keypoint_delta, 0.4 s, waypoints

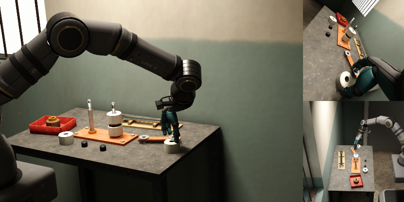R 26 471 1254, 0 100 0, -32 0 95, 55, tips 13 5 105, 21 73 105, 6 73 105. Base. Camera 1319, -2 28 96, 100 6 0

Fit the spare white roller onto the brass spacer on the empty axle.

R500516501503501495500501504t500499500i500500500m500500500 B500500500
